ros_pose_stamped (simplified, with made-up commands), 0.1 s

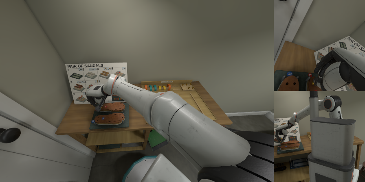R 85 649 883, -5 17 -98, -29 94 18, 11, tips 21 52 176, 34 83 178, 9 84 178, -14 57 94, -30 55 85. Base. Head 43 46. Camera -1 213 1389, 51 47 -72, 68 -73 0
pose: {position: {x: 0.0853, y: 0.6494, z: 0.8834}, orientation: {x: 0.149, y: -0.985, z: -0.090, w: 0.010}}
gripper: {position: 0.0105}
thumb: {thumb_x: 0.0215, thumb_y: 0.0516, thumb_z: 0.1759}
index: {index_x: 0.0339, index_y: 0.0833, index_z: 0.1777}
middle: {middle_x: 0.0090, middle_y: 0.0836, middle_z: 0.1778}
ring: {ring_x: -0.0138, ring_y: 0.0572, ring_z: 0.0939}
little: {little_x: -0.0299, little_y: 0.0555, little_z: 0.0846}
base: {forward: 0.0000, left: 0.0000, turn_left: 0.000}
head: {pan: 0.750, tilt: 0.804}

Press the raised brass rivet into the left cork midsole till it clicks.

pose: {position: {x: 0.0857, y: 0.6482, z: 0.8786}, orientation: {x: 0.149, y: -0.985, z: -0.090, w: 0.010}}
gripper: {position: 0.0141}
thumb: {thumb_x: 0.0216, thumb_y: 0.0484, thumb_z: 0.1768}
middle: {middle_x: 0.0090, middle_y: 0.0839, middle_z: 0.1777}
ring: {ring_x: -0.0139, ring_y: 0.0573, ring_z: 0.0934}
little: {little_x: -0.0295, little_y: 0.0555, little_z: 0.0846}
